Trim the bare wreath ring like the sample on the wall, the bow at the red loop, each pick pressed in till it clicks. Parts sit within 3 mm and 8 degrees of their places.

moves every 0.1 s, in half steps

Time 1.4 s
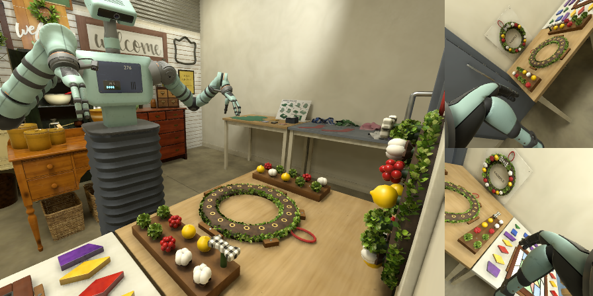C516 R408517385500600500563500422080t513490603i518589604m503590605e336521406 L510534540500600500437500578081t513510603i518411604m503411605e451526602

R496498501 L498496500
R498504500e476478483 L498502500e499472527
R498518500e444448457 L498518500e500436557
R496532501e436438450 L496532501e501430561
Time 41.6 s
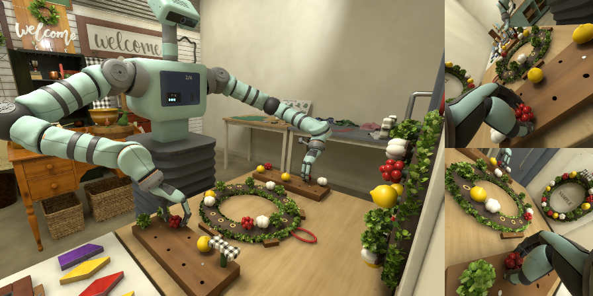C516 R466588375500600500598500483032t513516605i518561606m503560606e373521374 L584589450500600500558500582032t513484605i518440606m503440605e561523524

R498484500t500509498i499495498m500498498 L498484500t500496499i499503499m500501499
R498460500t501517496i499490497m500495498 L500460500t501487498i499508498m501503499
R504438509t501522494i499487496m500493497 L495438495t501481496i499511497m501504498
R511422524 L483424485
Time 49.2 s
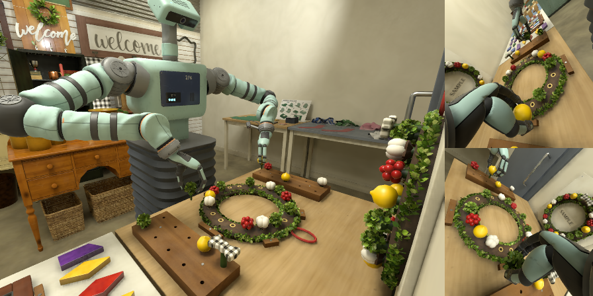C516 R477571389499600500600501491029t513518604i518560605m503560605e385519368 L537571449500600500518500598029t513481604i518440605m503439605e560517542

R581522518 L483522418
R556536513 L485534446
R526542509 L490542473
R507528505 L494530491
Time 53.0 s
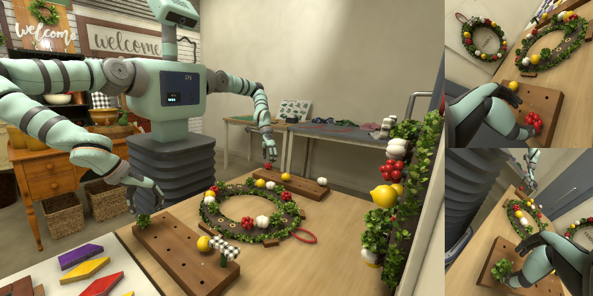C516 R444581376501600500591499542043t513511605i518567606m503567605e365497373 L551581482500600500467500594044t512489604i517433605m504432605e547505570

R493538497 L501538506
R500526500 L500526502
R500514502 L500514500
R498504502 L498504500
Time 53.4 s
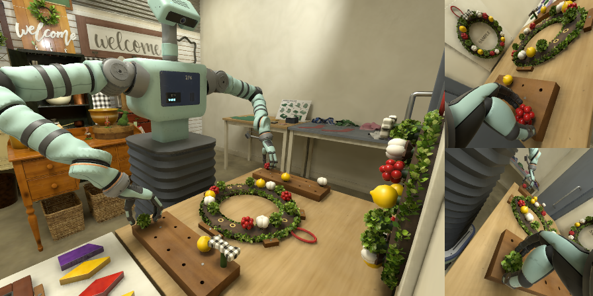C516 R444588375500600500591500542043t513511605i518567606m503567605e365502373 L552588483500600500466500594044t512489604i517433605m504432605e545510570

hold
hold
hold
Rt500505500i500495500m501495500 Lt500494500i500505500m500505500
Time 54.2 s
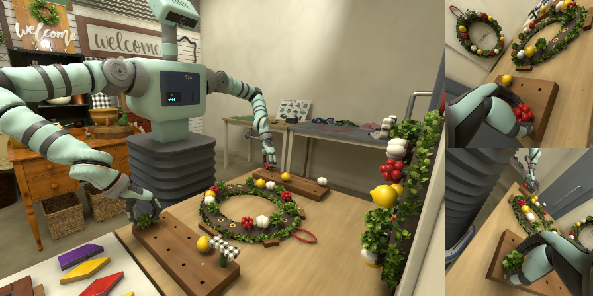C516 R444588375500600500591500542032t513516605i518561606m503561605e366502373 L552589483500600500466500594033t513484604i517439605m504438605e545511570

Rt500499500i500499499m500495500 Lt500501500i501500500m500505500
R498484500t500502500i500496499m499500500 L498484502t501494499i500504499m500501500
R498460500t501510498i500491498m500498499 L498460502t501486497i500509498m500503499
R505440503t501518496i500487497m500496498 L495438495t502479495i499513497m500505498
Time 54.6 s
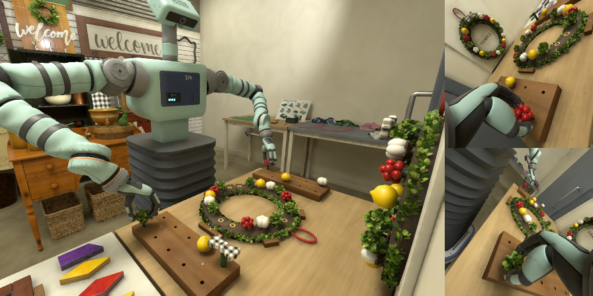C516 R444583375500600500591500542031t513515605i518559606m503559605e365499373 L551583483500600500466500594030t513483604i518440605m504439605e546508571

R515428505t501520495i499486496m501495498 L487426486
R536434507t502520495i499485496 L471434469t502479495i499514497m500507498
R564454511t502521495m500495499 L452456449
R583474513 L443476432i500514496
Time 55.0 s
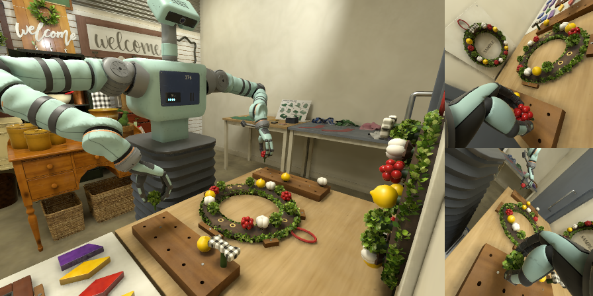C516 R454571377500600500591500542029t512517605i518559606m503558605e368495371 L544572474500600500466500594029t513482604i517440606m503440605e549506567

R589488514 L438490427
R591496516500500500500t502522494i499484495 L438496427
R589498516 L436496428
R589496516 L434496428
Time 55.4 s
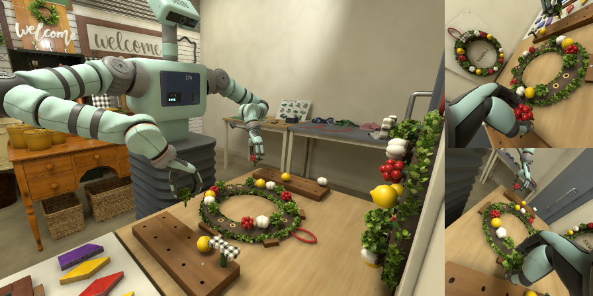C516 R475571380499600500591500542029t512517604i517559606m503558605e383505365 L530571457500600500466500594029t513482604i518441605m503440605e551528551

R587496516 L434496430
R585504515 L439504431
R581518516 L441516435
R564530513 L452530449
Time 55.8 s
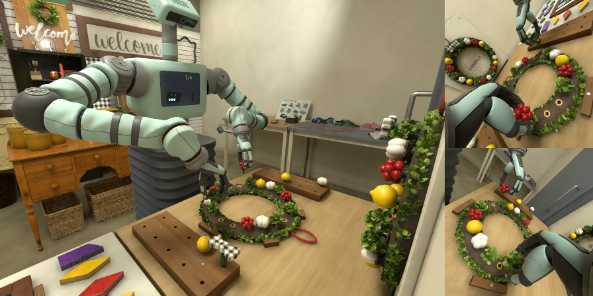C516 R493574383499600501591500542029t512517604i517559606m503558605e401513363 L517574442500600501466500594029t513482604i518441605m503440605e547544529

R537540509 L471540469
R513536505 L485536489
R500518502 L494518499
R498504502 L499506504
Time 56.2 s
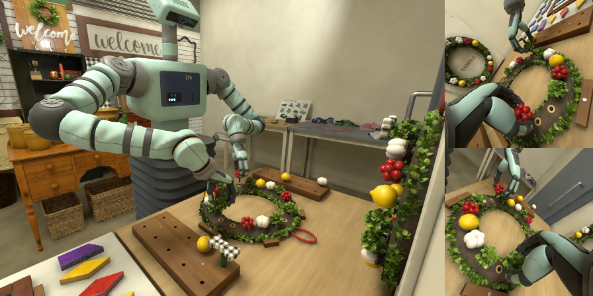C516 R497580384500600500591500542029t512517604i517559606m503558605e407518365 L514580439500600500466500594029t513482604i518441605m503440605e543548525

hold
R498498500 L500498502
hold
hold
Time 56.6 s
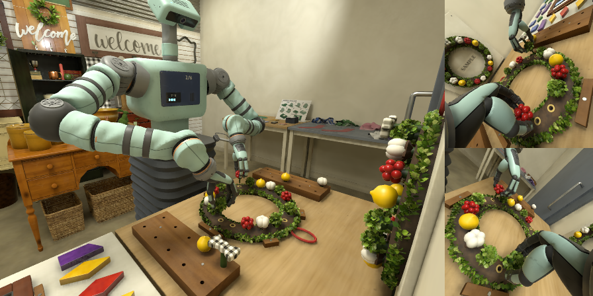C516 R497581384500600500591500542029t512517604i517559606m503558605e406519365 L514581439500600500466500594029t513482604i518441605m503440605e542548526

R500506500 L500506502
R502516500 L500518502
R500522502 L498524500
R500526502 L498526500
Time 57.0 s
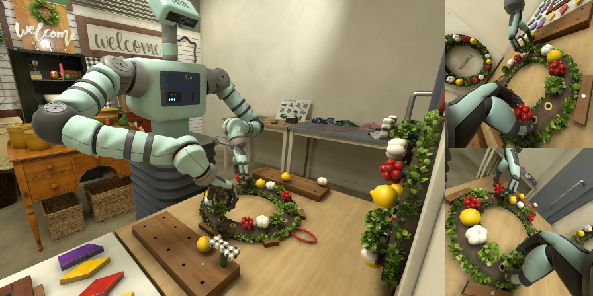C516 R497585383500600500591500542029t512517604i517559606m503558605e407521365 L514585439500600500466500594029t513482604i518441605m503440605e542549526

R500524502 L498524502
R498522500 L498522502
R498518502 L500518502
R500512502 L500512502
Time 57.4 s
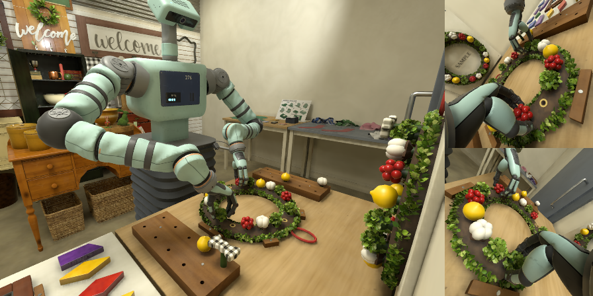C516 R497589384500600500591500542029t512516604i517559605m503558605e408524367 L514589439500600500466500594029t513482604i518441605m503440605e540550528

R500508500 L500512502
hold
hold
Rt502517496i500488497m501497499 Lt501484496i499510498m500505499
R500504498t500506499i500496499m500499499 L500506500t500495499i500503499m500502499
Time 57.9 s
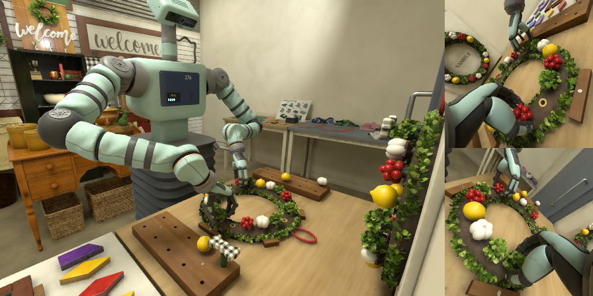C516 R497589384500600500591500542029t512516604i518558605m503558605e408524367 L514590439500600500466500594029t513483604i518441605m503440605e540550528

R500500498t500499500i500501500m500501500 L502502500t500501500i500499500m500499500
R500498500t500499500i499501500m500501500 L502500502t500501500i500499500
R500492500t500498500i500502500m500502500 L500494502t500501500i500498500m500498500
R500470500t500498500i500502500m500503500 L498470502t500501500i500497500m500497500
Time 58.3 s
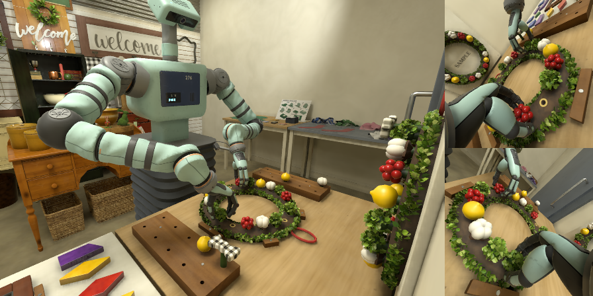C516 R497589383500600500591500542034t512514604i518561605m503560604e408524367 L515589439500600500466500594034t513486604i518439605m503439605e540550528

R498446500t500495500i500507500m500507501 L503446504500498500500t500504500i500494500m500494500
R495430495500494500500m500507501 L526436507500490500500t500505500i500494500
R492426481500488500500t500498500 L552440514500482500500t500503500
R485440458500482500500m500503500 L577460518500474500500m500498500
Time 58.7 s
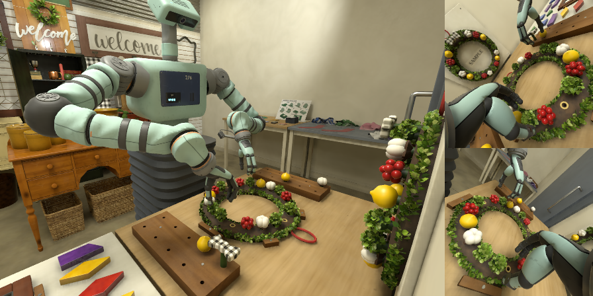C516 R496574380500600500588500547044t512510604i517567605m503567605e406516364 L523577441500600500457500590044t513489604i518433605m503433605e544547528

R478458435500478500500 L597484523500470498500
R473478422500476502500 L605494525500468498500
R473494418500476500500 L605498525500466500500
R473512420500478500500 L603500525500466500500
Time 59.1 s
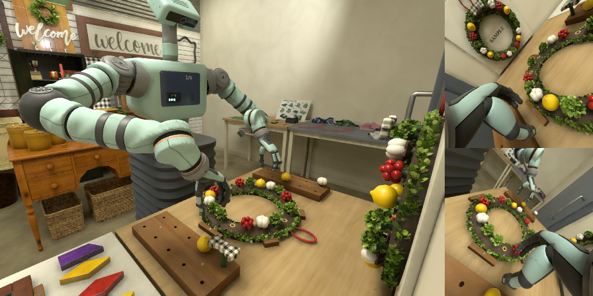C516 R490571362500600500578500562045t512510604i517567605m503568605e405513363 L546576446499600500436499577044t513489604i518433605m503432605e548541536

R475528428500480500500 L601504526500468498500
R482542453498484500500 L584518521500474498500
R489550478498488500500 L561534516500482498500
R494550493 L531540510500490498500
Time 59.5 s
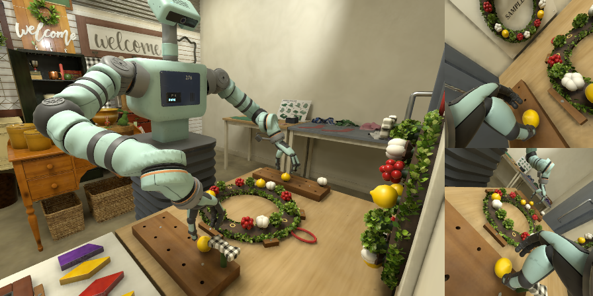C516 R487581353500600501571499571045t512510604i517567605m503568605e409518364 L563581450499600500424500565044t513489604i518433605m503432605e548538540

R498542498 L507540505
R498532502 L498532500
R498522502 L496520501
L498508500
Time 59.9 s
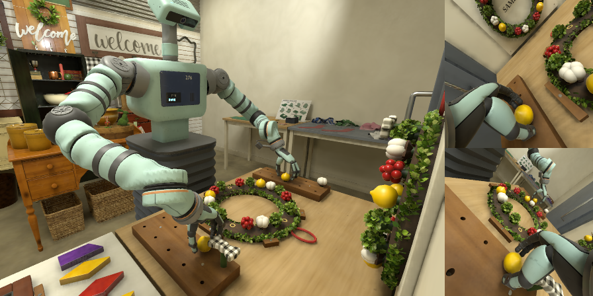C516 R487588353500600500571500571045t512510604i517567605m503568605e411522366 L563588450500600500423500564044t513489604i518433605m503432605e546541540

hold
L498498502
hold
R498498502t500504500i500497500m500497500 Lt500497500i500503500m500502500
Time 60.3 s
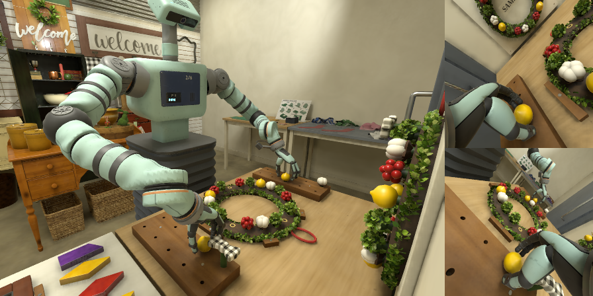C516 R487588353500600500571500571044t512510604i517567605m503568605e412523366 L563588450500600500423500564044t513489604i518433605m503432605e546541540

R498500502t500506500i500495500m500495500 L498498500t500494500i500505500m500504500
R498500500i500495500m500495500 L498500500m500505500
R498500500t500505500i500495500m500495500 Lt500495500i500504500m500504500
Rt500504500i500495500m500495500 Lt500496500i500504500m500504500
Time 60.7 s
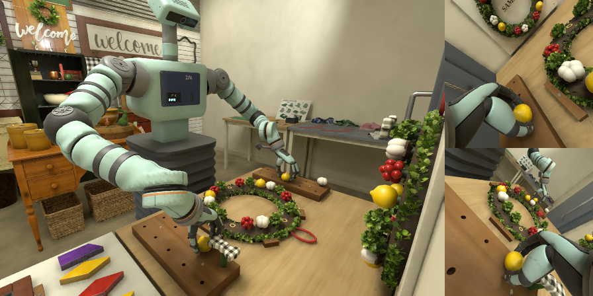C516 R487589353500600500571500571033t512516605i517562606m503562605e412523367 L563589450500600500423500564034t513484605i518438605m503437605e546541540

Rt500499500i500499500m500495500 L500498502t500496500i500504500m500504500
R498492502m500497500 L500494502t500501500i500499500m500504500
R498472502t501508499i500494499m500498499 L498472500t500493499i500503500m500501500
R500450502t501516497i500490498m500497498 L498448498t501485497i499508498m501503499
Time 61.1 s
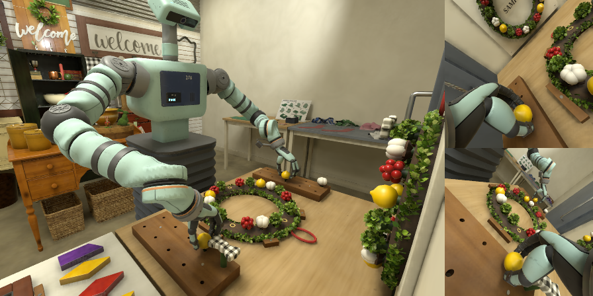C516 R487585353500600500571500571031t512516605i518560605m503559605e411522366 L563585450500600500423500564032t513483605i518439605m503439605e546541540

R503438505t501516497i500490498 L495430487t501481496i499511498m501504499
R507438513t501516497i500490498m501496499 L491424469
R518446529 L486444442t501482495i500512497m500507498
R529458543 L480468416t501482495
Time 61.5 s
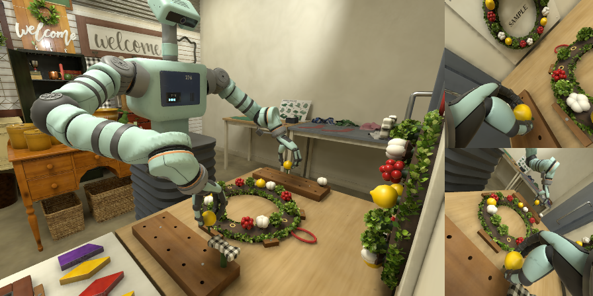C516 R490573357500600500571500571030t512517604i518560606m504559605e409516364 L561572440500600500423500564029t513481604i518440605m503439605e550539532

R536476554m500495499 L478484405t501481495
R539490559 L477492403t501480494i499513497
R539496561 L476496403
R539502559 L476498403t502480494
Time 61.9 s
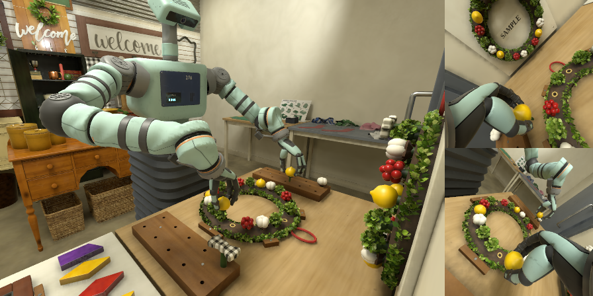C516 R499571370500600500571500571030t512517605i518560606m503559605e413516364 L556571418500600500423499564029t513481604i518440605m503439605e548541509

R536518554 L476508407
R527530543 L480522414
R516534527 L485536440
R507532513 L492544471
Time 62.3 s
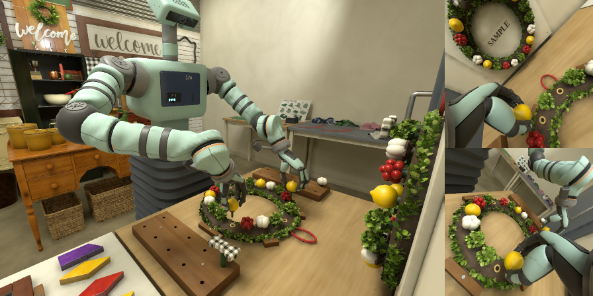C516 R505578377500600500571500571030t512517605i518560606m503559605e419520366 L552577402500600501423499564029t513481604i518440605m503439605e543541492

R501518506 L496532493
R499506504 L498512502
R499500504
L500498502
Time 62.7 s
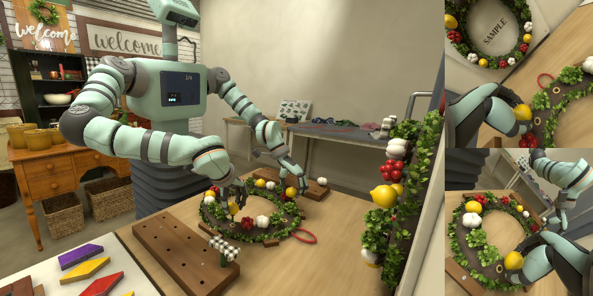C516 R505581378500600500571500571030t512517605i518560606m503559605e419522367 L552581401500600500423500564029t513481604i518440605m503439605e542542491

hold
hold
R500506500 L498508502
R502516500 L498518502
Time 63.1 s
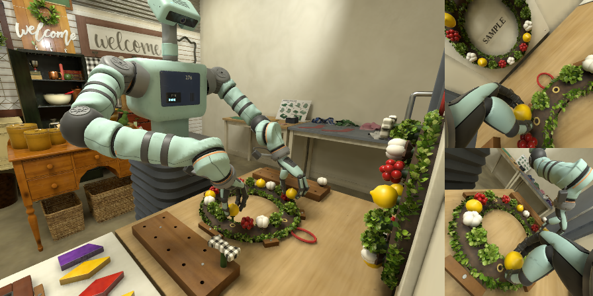C516 R505582377500600500571500571030t512517605i518560606m503559605e420523367 L552582401500600500423500564029t513481604i518440605m503439605e541542491

R500522502 L498522502
R498524502 L498524502
R498524502 L498524502
R500522502 L500522502
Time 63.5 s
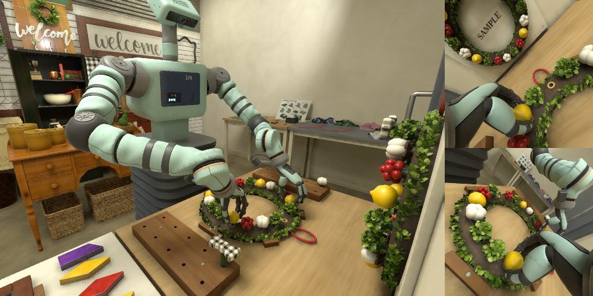C516 R505588377500600500571500571030t512517605i518560606m503559605e421526369 L552588401500600500423500564029t513481604i518440605m503439605e540543491

R500516500 L500518502
R498512500 L500512502
R498510502t502517496i499488497m500495498
Rt502519495i499487497m500494498
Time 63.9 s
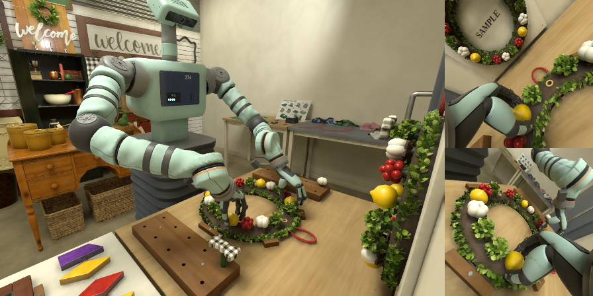C516 R505590377501600500571500571029t512517604i518560605m503559605e421527370 L552589401500600499423501564029t513481604i518440605m503439605e540543491

Rt503521494i499486496
R500506500
Rt502516497i499490498m500496499 Lt501484496i500509498m500505499
R500502500t501505500i500497500m500499500 L500506502t500495499i500503500m500502500
R500500500t500499500i500501500m500501500 L500502502t500501500i500499500m500499500
R500498500t500499500i500501500m500501500 L500500502t500501500i500499500
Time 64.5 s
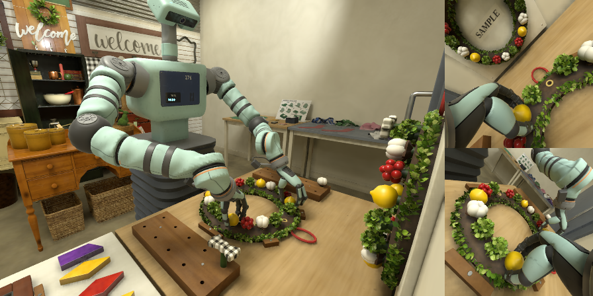C516 R505590377500600500571500571032t512515605i518561605m503560605e422527370 L552590401500600500423500564032t513484604i518439605m503439605e540544491

R498492500t500499500i500502500m500502500 L500494502t500501500i500498500m500498500
R498470502t500498500i500502500m500503500 L500470502t500501500i500497500m500497500
R498446502t500495500i500506500m500507500 L503446505500502500500t500505500i500494500m500494500
R497436496t500496500 L516436519500508500500t500505500m500496500
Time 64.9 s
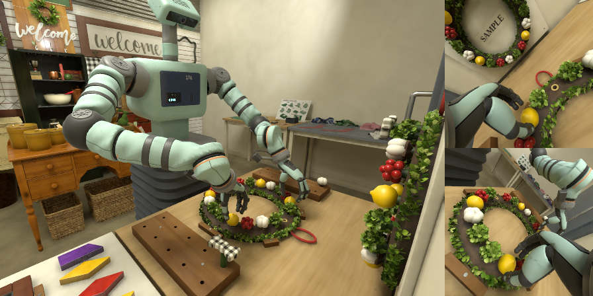C516 R505582377500600500571500571040t512512605i518565606m503565605e420524368 L553582402500600500424500565040t513487604i518435605m503434605e541543492

R496434489i500504500 L536440535500514500500t500504500m500497500
R494442471 L558460551500520500500t500501500i500498500
R490454453t501500500 L570482563500526500500
R487470439 L576494570500526500500
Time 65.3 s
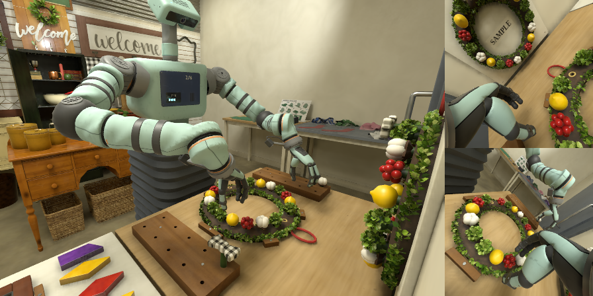C516 R503571369500600500571500571044t512511605i518568605m503567605e419518365 L566576413500600500436500577044t513489604i518433605m503433605e550538504

R485486430 L576496570500526500500
R485494428 L576498568500528500500
R483498428 L576498568500526500500
R483502428 L576500568500526500500
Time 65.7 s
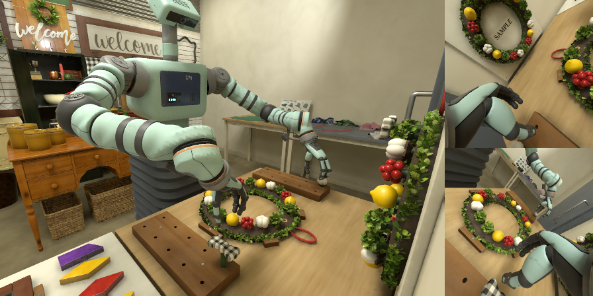C516 R500571352500600501571499571044t513511605i518568605m503567605e421516365 L583576428500600500453500588044t513489604i518432605m503433605e556532520

R486508433 L573504566500526500500
R489516449 L561518555500520500500
R491524467 L543532538502514500500
R495526485 L521540520502508500500
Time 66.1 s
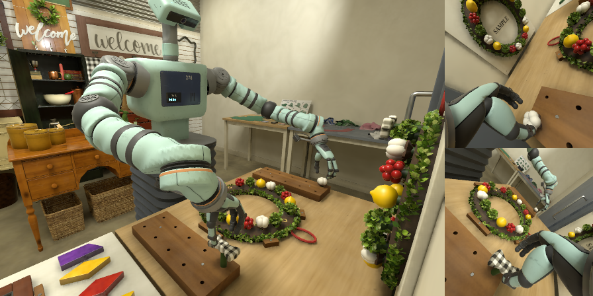C516 R498575342500600501571499571044t513511605i518568605m503567605e427517367 L595581439500600500466500594044t513489604i518432605m503433605e558528527

R497524496 L504540507
R498520500 L496530501
R496516503 L496520501
R496510503 L498510500
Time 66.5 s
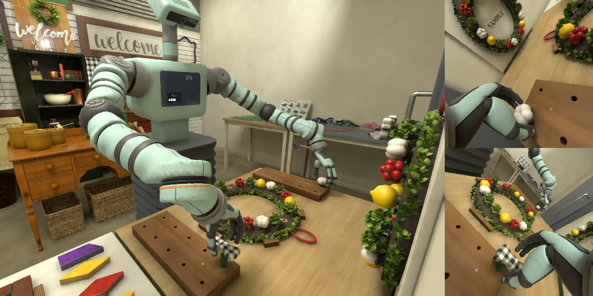C516 R498580342500600500571500571044t513511605i518568605m503567605e430519368 L595588439500600500466500594044t513489604i518432605m503433605e556531525

L498500500
R498496502
hold
Rt500503500i500497500m501498500 Lt500497500i500503500m501502500
R496498503t500505500i500495500m501495500 L498498502t500494500i500505500m501505500
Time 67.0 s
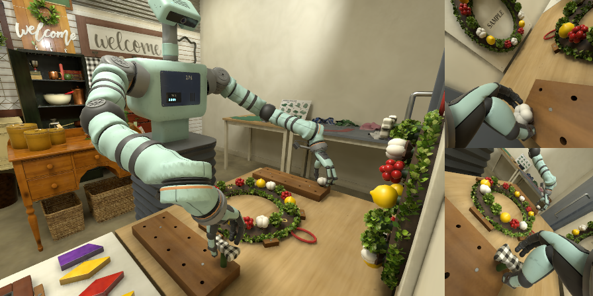C516 R498580342500600500571500571041t513512605i518566606m503566605e430519368 L596588439500600500466500594042t513488604i518434605m503433605e556532525

R496500503t500505500i500495500m500495500 L498500502
R498500502t500505500i500495500m500495500 L498500500t500495500i500505500m500504500
Rt500504500i500494500m500495500 Lt500496500i500505500m500504500
Rt500504500i500494500m500495500 Lt500501500i500505500m500504500
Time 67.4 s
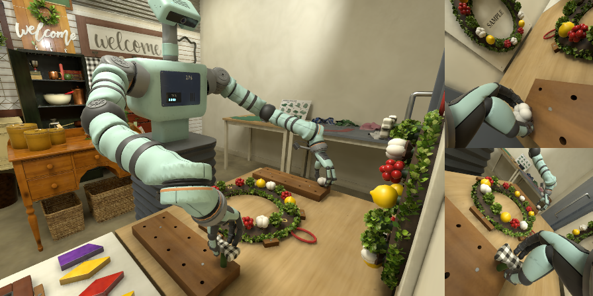C516 R498581342500600500571500571029t513518605i518560606m504560605e430519369 L596589439500600500466500594033t513484605i518439606m504439605e556532525

Rt500504500i500494500m500495500 L496492501t500500499i500501500m500499500
Rt500504500i500494500m500495500 L496472503t501492499i499505499m500501500
Rt500504500i500494500m500495500 L498450502t501483497i499509498m500503499
Rt500505500i500494500m500495500 L494440501t502478495i499513496m500506498
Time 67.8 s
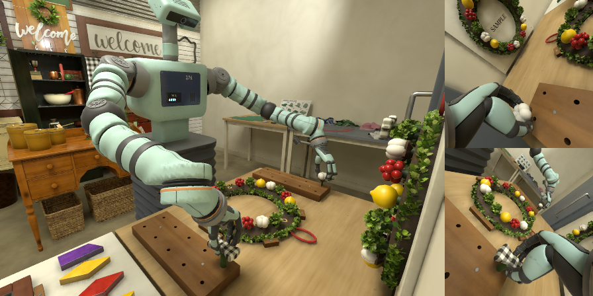C516 R499581342500600500571500571020t513521605i518553606m504554605e430519369 L595582439500600500466500594031t513482604i518439605m504439605e557529527

R496492501t499500500i500499500m500495500 L484438499
R496472501m500498500 L465446499t502479494i500514496m500507498
R498450502500502500500t500509498i499493498m500498499 L449456500
R502438508500510500500t501517495i499488496m500497498 L437472501
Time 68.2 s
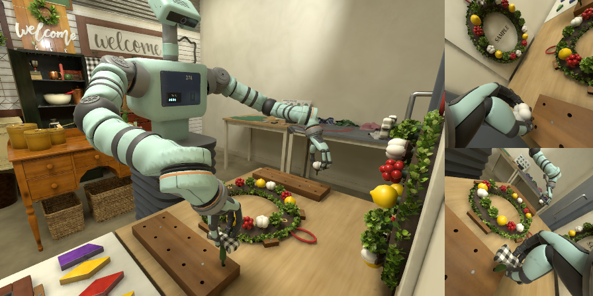C516 R499574342500600500572500569017t512522605i518551606m504552605e428517367 L587572439500600500466500594030t513482604i518440605m503439605e559525531

R509436512500520500500t502523492i499485494m500494497 L430486498
R518448519500530500500 L428494499
R526462527500534500500 L428498499
R534476534500536500500i499486495 L431498500
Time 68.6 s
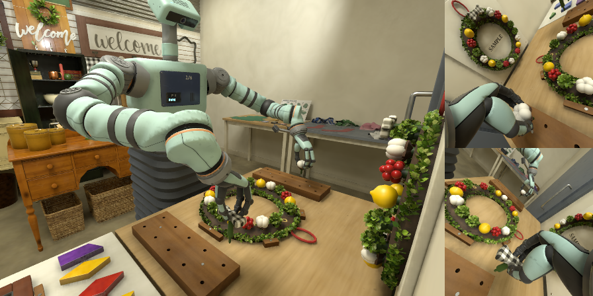C516 R503564346499600499586501551012t512526603i518550605m503551604e421513364 L571571438500600500466500594029t513482604i518440605m503439605e558526533

R538484535502538498500t503519494 L431498500
R538490537502536498500 L430498498
R539496539500536500500 L428498499
R539498539500536500500 L428498499
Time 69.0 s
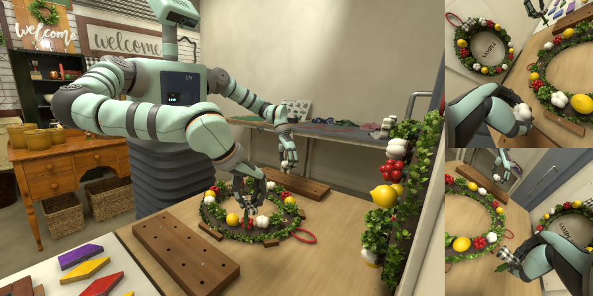C516 R513563354499600500597501525009t512528603i517549605m503550604e420511363 L556571438500600500466500594029t513482604i518440605m503439605e556530533

R539496539500536498500 L428498499
R539496539500538498500 L428496499
R539498539500538500500 L429496501
R538496537500536500500 L430498498
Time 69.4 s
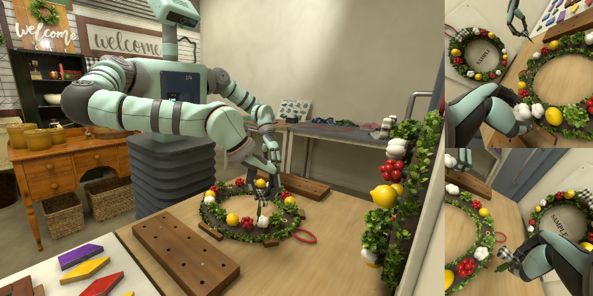C516 R522563363499600500600501497007t512529603i517549605m503550604e425509364 L541571437500600500466500594029t513482604i518440605m503439605e553535531

R538496537500536498500 L430498498
R539496539500538498500 L429498501
R539498539500538500500 L429498501
R539496539500536500500 L430496498
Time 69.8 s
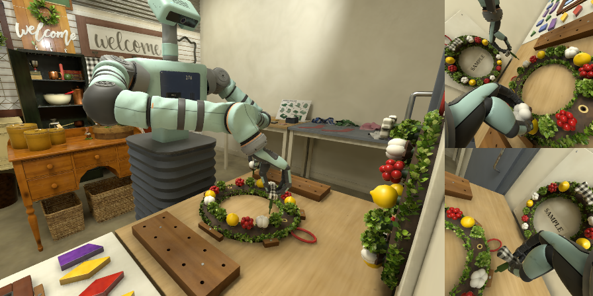C516 R531563371499600500595501470007t512529603i517548605m503550604e434510367 L525571437500600500466500594029t513482604i518440605m503439605e549541525

R539498539500536500500 L428498499
R538498537500538498500 L428502499
R538502537500538498500 L433506500
R536512535500538500500 L441518500
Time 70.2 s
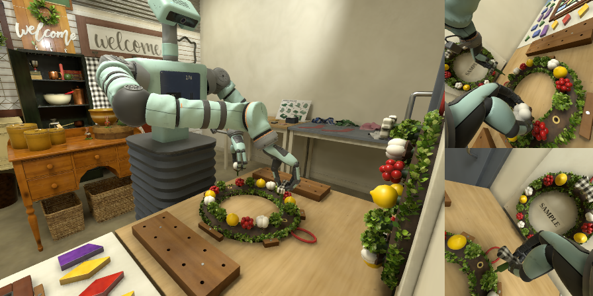C516 R540564379500600500583500444007t512529603i517548605m503550604e446511373 L510573436500600500466500594029t513482604i518440605m503439605e543548519

R531522532500536500500 L451530500
R523532524500528498500 L469534500
R513538514500518498500 L486530501
R504528507500510500500 L494520501
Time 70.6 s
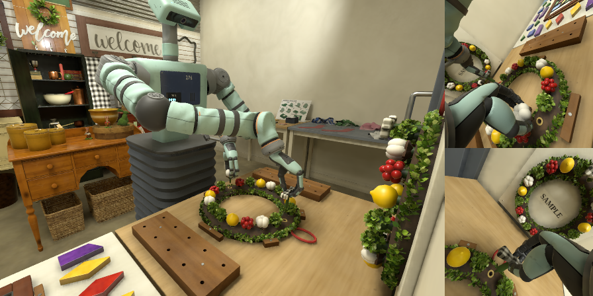C516 R544572383500600500571500430007t512529603i517548605m503550604e455516381 L505580436500600500466500594029t513482604i518440605m503439605e537553518

R498510502 L496508501
L498500500
hold
hold
